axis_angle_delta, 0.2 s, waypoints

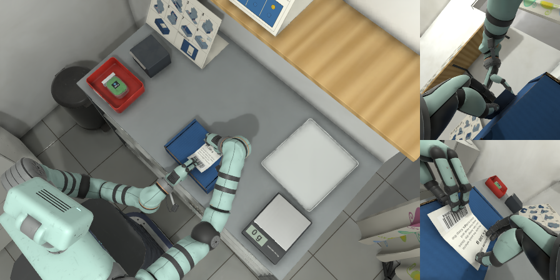R 587 -20 85, 0 0 -100, 0 100 0, 36, tips 13 15 104, 18 64 105, 3 64 105. L 495 -21 93, 85 1 -53, -53 0 -85, 0, tips 12 -33 104, 17 -45 105, 4 -45 105. Base. Camera 305 -369 1511, 19 25 -95, 73 -68 -3

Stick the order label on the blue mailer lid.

right position: -0.9 0.0 -0.5; rotation: -0.10 -0.29 -0.95 0.5; gripper: 3.6; thumb: 0.0 0.0 0.0; index: 0.0 0.0 0.0; middle: 0.0 0.0 0.0
left position: 0.1 0.0 0.3; rotation: -0.59 0.30 0.75 0.7; gripper: 0.4; thumb: 0.0 0.2 0.0; index: 0.0 -0.4 0.0; middle: 0.0 -0.4 0.0
base: 0.0 0.1 0.0
